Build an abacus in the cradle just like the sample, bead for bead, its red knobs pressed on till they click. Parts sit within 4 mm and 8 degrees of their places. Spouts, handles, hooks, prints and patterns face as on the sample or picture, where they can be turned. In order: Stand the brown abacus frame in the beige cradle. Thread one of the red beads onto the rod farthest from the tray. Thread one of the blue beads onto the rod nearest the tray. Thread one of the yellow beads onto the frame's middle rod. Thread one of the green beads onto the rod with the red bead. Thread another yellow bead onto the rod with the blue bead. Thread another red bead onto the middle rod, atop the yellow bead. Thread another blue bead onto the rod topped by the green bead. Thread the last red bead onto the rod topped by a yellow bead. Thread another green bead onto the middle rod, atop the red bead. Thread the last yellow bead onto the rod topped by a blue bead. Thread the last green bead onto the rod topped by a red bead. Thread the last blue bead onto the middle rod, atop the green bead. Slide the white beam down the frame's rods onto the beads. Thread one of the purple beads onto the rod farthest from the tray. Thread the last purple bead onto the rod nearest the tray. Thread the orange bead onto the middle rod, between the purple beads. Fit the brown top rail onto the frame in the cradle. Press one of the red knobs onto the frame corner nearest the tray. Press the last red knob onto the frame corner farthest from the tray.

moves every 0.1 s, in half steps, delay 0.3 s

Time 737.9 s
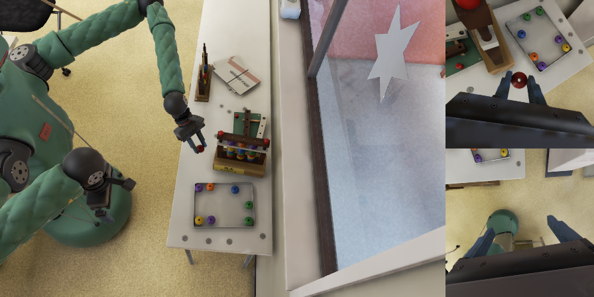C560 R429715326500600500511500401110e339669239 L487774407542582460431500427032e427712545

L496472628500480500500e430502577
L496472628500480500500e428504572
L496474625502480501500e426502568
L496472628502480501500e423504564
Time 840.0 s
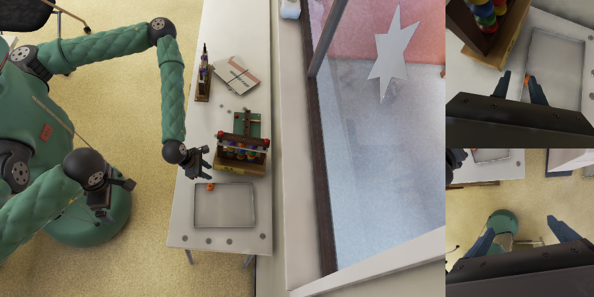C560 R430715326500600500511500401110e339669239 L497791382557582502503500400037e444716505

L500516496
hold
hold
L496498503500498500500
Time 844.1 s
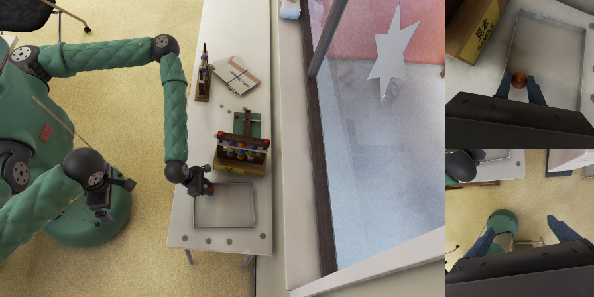C560 R430715326500600500511500401110e339669239 L499801372557582502503500400031e447723491

L477444614500502500500e468470609
L477450618500502500500e462476613
L478452621e454476614
L477452623500502500500e447480614
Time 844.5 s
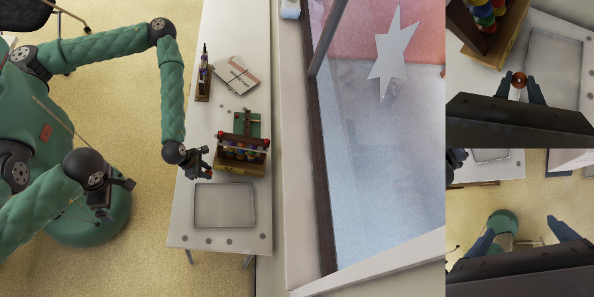C560 R430715326500600500511500401110e339669239 L496788387558582502503500400031e443715508

L476452620e442484612
L479450623502502501500e436482606
L479454623e429488606
L480456620500502500500e425494601
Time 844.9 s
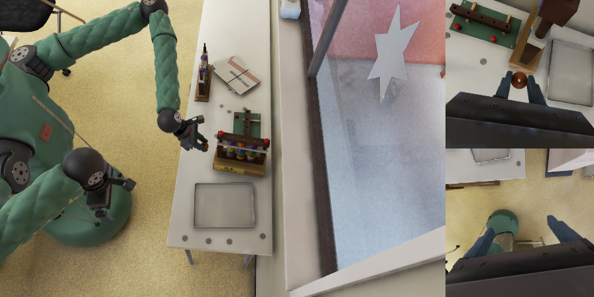C560 R429715326500600500511500401110e339670239 L491778413558582500501500400031e432708534

L482458621500502500500e419498598
L483458623500502500500e415504594
L485462624e411508589
L487464623499502502500e409514584
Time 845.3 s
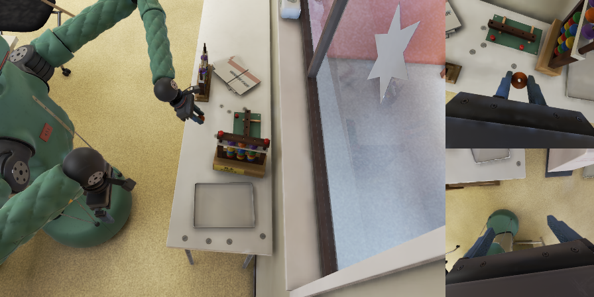C560 R429715326500600500511500401110e339670239 L487768440558582499499500400031e415705559

L491466625e408516577
L494472629500502500500e406522572
L496476630e404522566
L501480628500502500500e412526555
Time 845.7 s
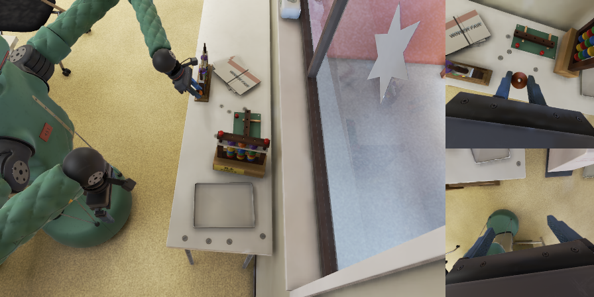C560 R429715326500600500511500401110e339670239 L484760464558582498497500400031e394706580

L504486625502502501500e421528546
L506496613e435528537
L511502599501500498500e448528528
L509514576e464522518
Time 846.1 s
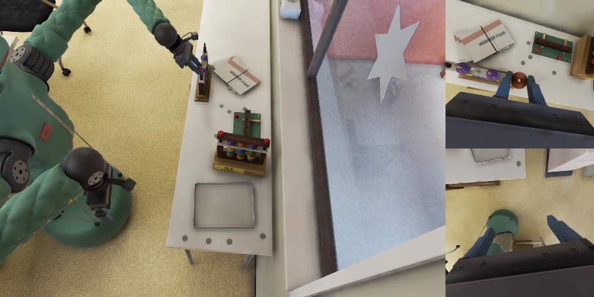C560 R429715326500600500511500401110e339670238 L483754495557582497495499400031e372710595

L505528552500500500500
L502530528
L499522511
L499512502
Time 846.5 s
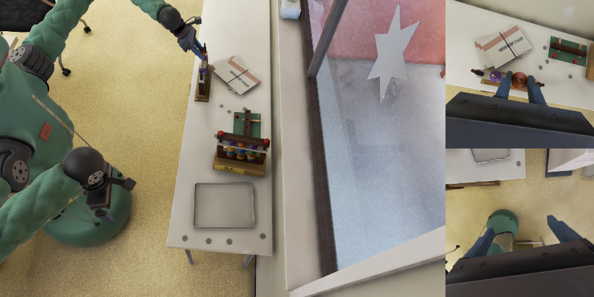C560 R429715327500600500511500401110e339670239 L485756517557582497494500400031e359716602

hold
hold
hold
hold
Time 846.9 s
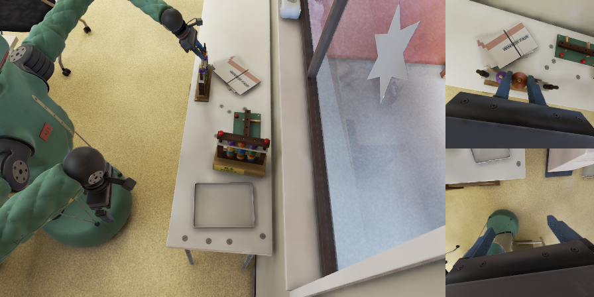C560 R430715327500600500511500401110e339670239 L486761521557582497494500400031e357719603

hold
L497498496
hold
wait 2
L500502500
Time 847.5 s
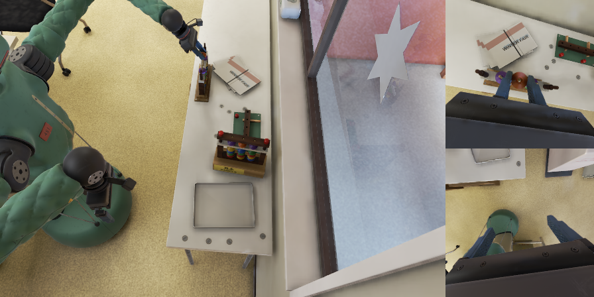C560 R430715327500600500511500401110e339670239 L486761521557582497494500400031e357719603

L500510500
L500516500
L498520499
L497526501
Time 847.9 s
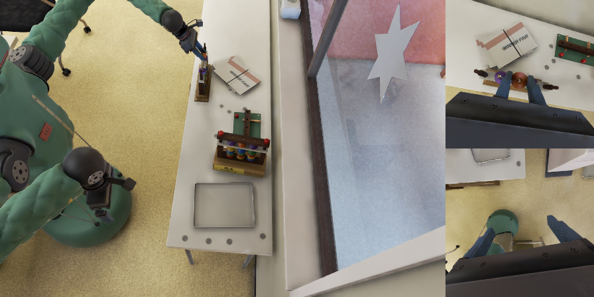C560 R429715327500600500511500401110e339670239 L486762520557582497494500400031e357719603

L497532501
L498528499
L498516499
Le505496498
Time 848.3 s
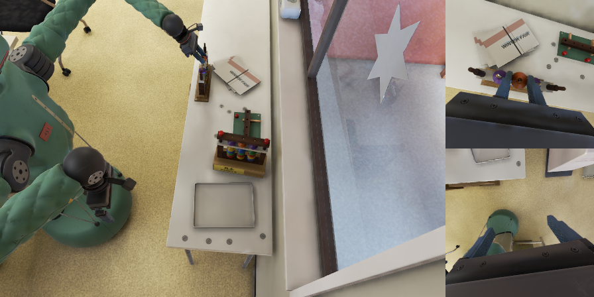C560 R430715327500600500511500401110e339670239 L486768520557582497495500400031e358721603

hold
hold
hold
L500498500500500500510
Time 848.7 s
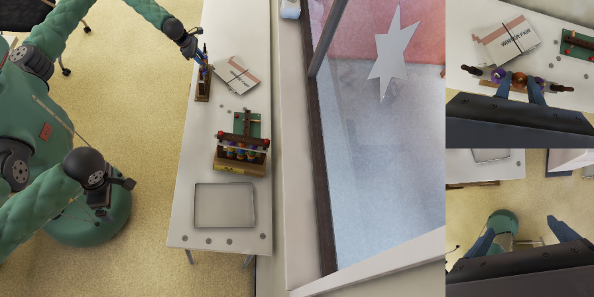C560 R430715327500600500511500401110e339670239 L486772520557582497494500400031e358722603

L498498499500500500506
hold
L497496501
L497494501
L497486501
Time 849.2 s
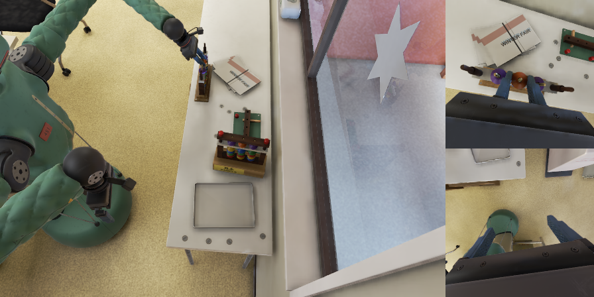C560 R430715327500600500511500401110e339670239 L486772520557582497494500400033e358722603

L493476501
L472472502
L455476500
L457480496
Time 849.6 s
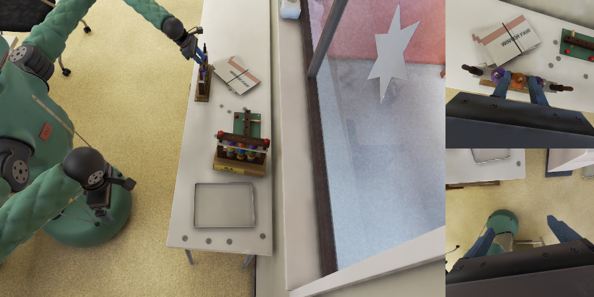C560 R430715327500600500511500401110e339670239 L486771520557582497494500400037e358721603

L470484489
L498490477500498500500
L528494462501494503500e561476477
L552498450500480509500e599460458
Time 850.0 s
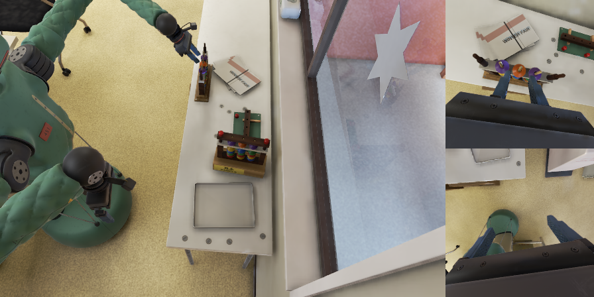C560 R429715327500600500511500401110e339670239 L479766520557582497494500400037e352722605

L564500445500468513500
L564504445499462515500
L559504449496458516500
L555506449496456516500
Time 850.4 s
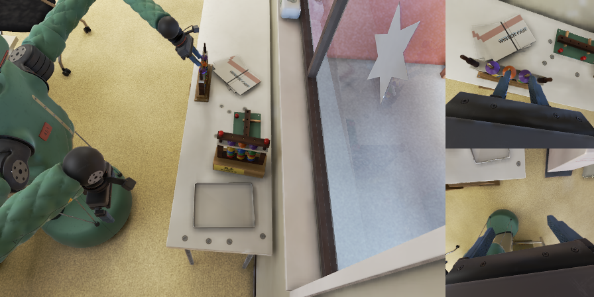C560 R430715327500600500511500401110e339670239 L484765513555583500502500400037e363717600

L554508446495458515500e606480421
L553512448493458514500e597488421
L551514447493458514500e591494420
L550518445491458513500
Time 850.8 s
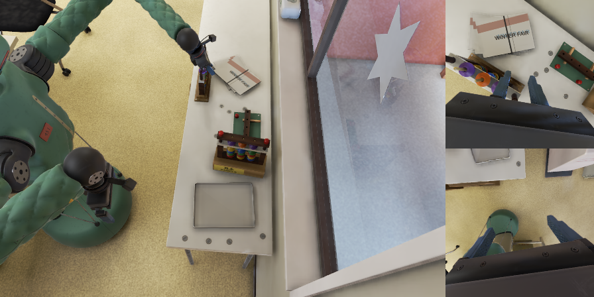C560 R430715326500600500511500401110e339670239 L498767501541590514533500405037e388711585

L548518444489458513500
L545522446488458510500
L543522445488458510500
L543524445487458509500e562522426
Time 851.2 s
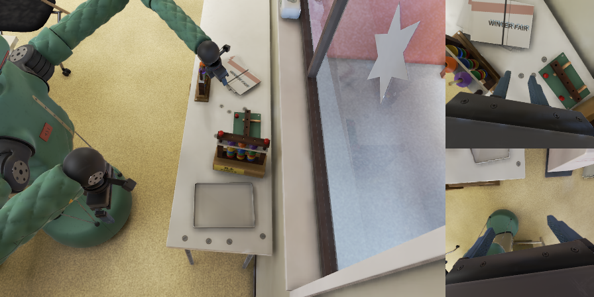C560 R430715326500600500511500401110e339670239 L509770489525595520561500421037e408708569

L542526443485458508500e556524428
L539528444486458506500
L538532443484458505500
L535530444483460503500
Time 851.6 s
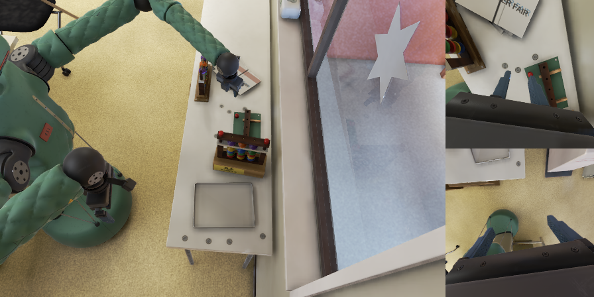C560 R430715326500600500511500401110e339670239 L520776476511598517583500445037e421712553

L534534441483460503500
L536540437487468503500e542540429
L535544439493480501500e538536428
L527546451496490498500e530534439
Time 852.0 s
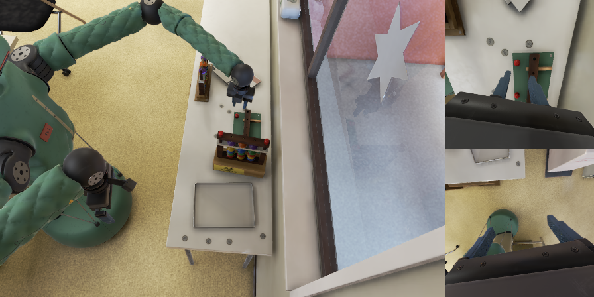C560 R430715326500600500511500401110e339670239 L529783463502600507597500474037e430719541

L517540470
L506528487498500499500
L499518497
hold
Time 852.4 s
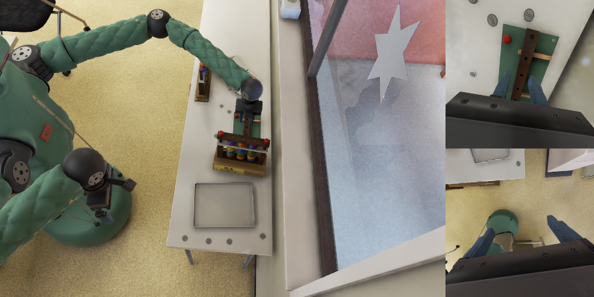C560 R430715326500600500511500401110e339670239 L536794450500600501600501491037e437726529

L497500501
hold
hold
L499496502
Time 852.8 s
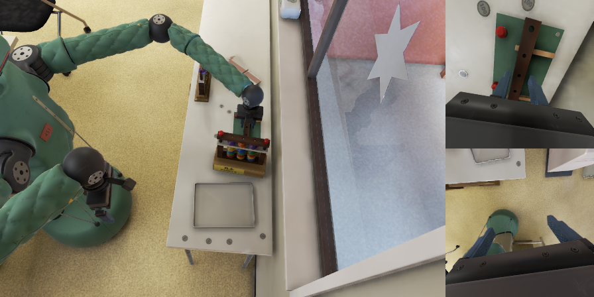C560 R430715326500600500511500401110e339670239 L537799448500600500600500492037e438729527

hold
L498496504
hold
hold
hold
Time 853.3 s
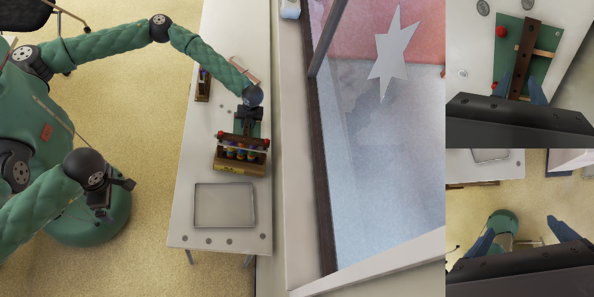C560 R430715326500600500511500401110e339670239 L538799448500600500600500491037e438729527

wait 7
L497498501500500500497
hold
L496500503
L496508503
L497516501
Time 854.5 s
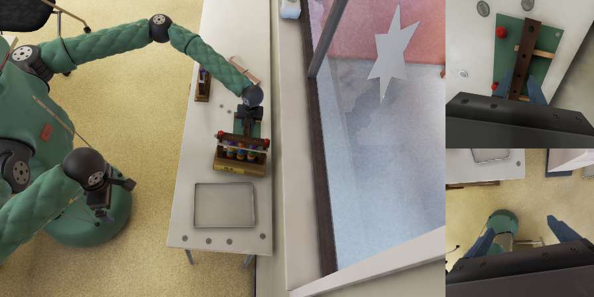C560 R430715326500600500511500401110e339670239 L537799448500600500600500491034e438729527

L497522501
L497520501
L499514502
L499504502
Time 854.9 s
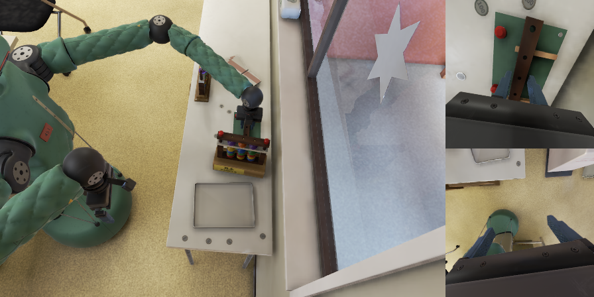C560 R430715326500600500511500401110e339670239 L537802448500600500600500491034e438730527

hold
hold
L497496501500500500466
hold
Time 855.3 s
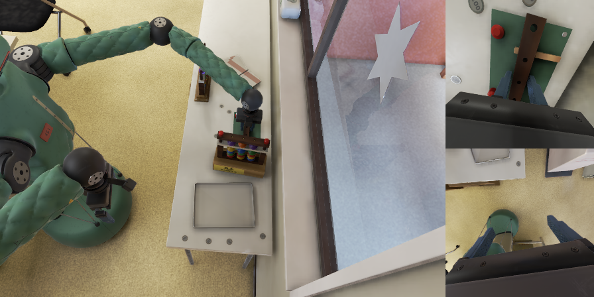C560 R430715326500600500511500401110e339670239 L537805449500600500600500491034e439732527

hold
hold
hold
L497484501
L496468503e503488490
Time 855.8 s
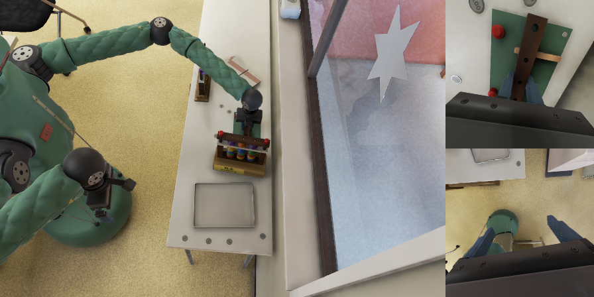C560 R430715326500600500511500401110e339670239 L537805448500600500600500491025e439732527

L493452510e498480499
L486438520e496478509
L468434542e482472536
L452430565e466468564
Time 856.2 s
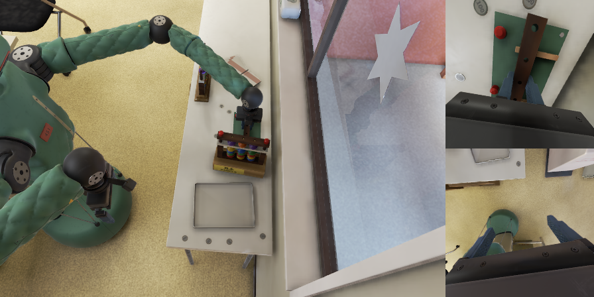C560 R430715326500600500511500401110e339670239 L537801449500600500600500491025e438730527

L438438583498498499500e454476582
L431442593e447480588
L428444598e441480587
L426444599501498503500e436480584
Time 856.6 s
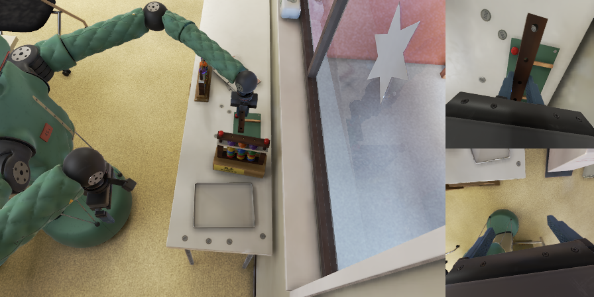C560 R430715326500600500511500401110e339670239 L529787459500600500600500492025e433722538

L426446599e433486580
L427448597e431488575
L427446602e425486574
L428446600499498502500e426490568
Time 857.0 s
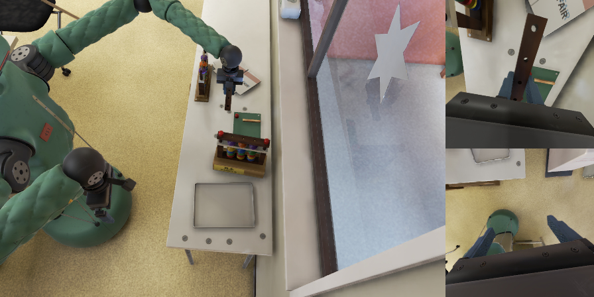C560 R429715326500600500511500401110e339670238 L514775480501600500600499493025e418716559

L430450595e427494562
L435456586e430500555
L444464577e436502547
L452478565e448504537
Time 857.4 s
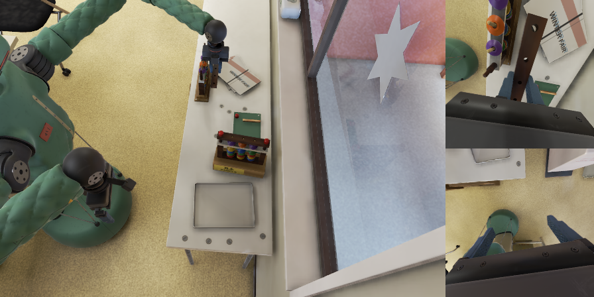C560 R429715326500600500511500401110e339670238 L498764502500600500600500494025e400713577

L465496547
L477508533
L487514518
L494512504
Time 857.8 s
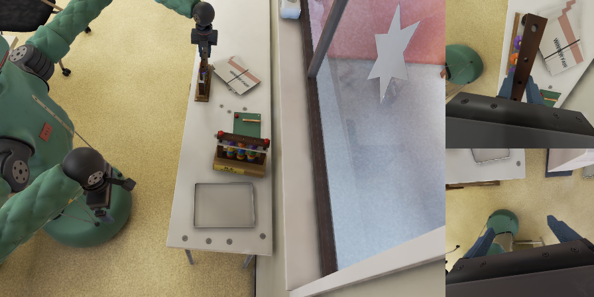C560 R429715326500600500511500401110e339670238 L487758517500600500600500494025e384712589

L498508499
hold
hold
L497496501
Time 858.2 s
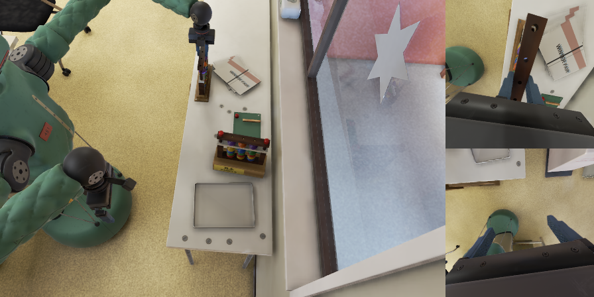C560 R430715327500600500511500401110e339670238 L484761521500600500600500494025e380715592

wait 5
L498504499
L498510499
L500516500
L499516502
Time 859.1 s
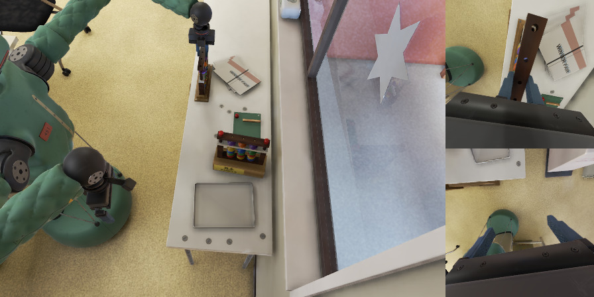C560 R430715326500600500511500401110e339670238 L485761521500600500600500494025e380715592

L497518501
L497516501
L498516499
L498514499
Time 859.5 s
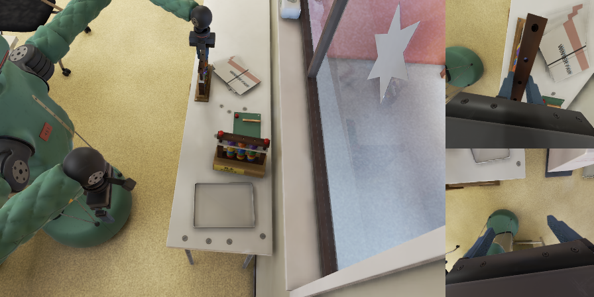C560 R430715326500600500511500401110e339670238 L485766521500600500600500494025e380716592

L497508501
hold
hold
Le507494495
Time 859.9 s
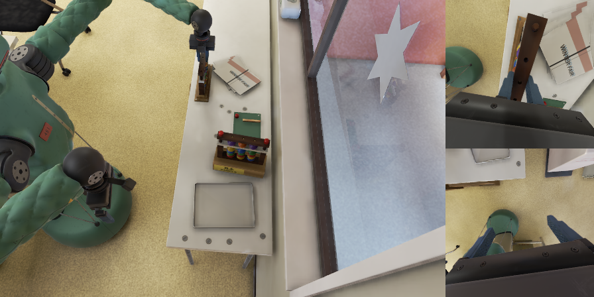C560 R430715326500600500511500401110e339670238 L485769520500600500600500494025e380718592

Le506476492
L498498499e505462489
Le506460487
Le504460488
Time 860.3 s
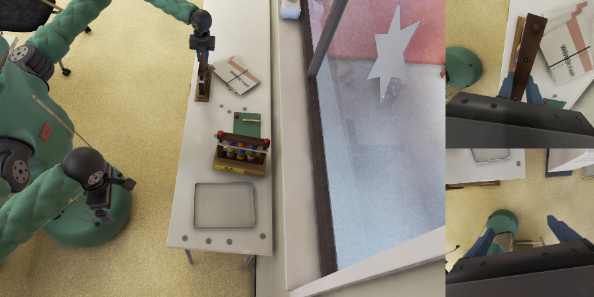C560 R430715326500600500511500401110e339670238 L485769521500600500600500494025e380717592

Le504458487
Le505456485
Le506456483
Le506458483
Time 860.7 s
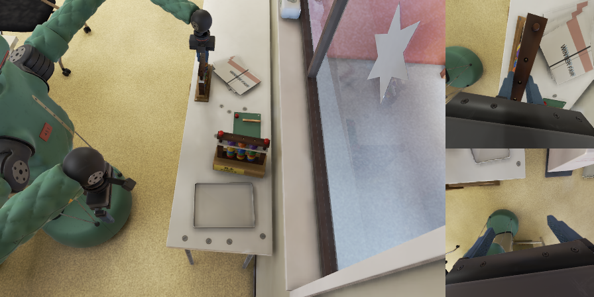C560 R429715326500600500511500401110e339670239 L485770520500600500600500494025e379709591

Le507458481
Le505456480
L499498502503500499500
Le510488489
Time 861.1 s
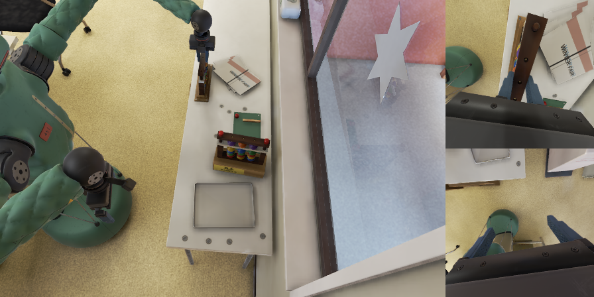C560 R430715326500600500511500401110e339670239 L485770520500600499600500494025e379699588

L497498501
hold
hold
L497498501500500500511
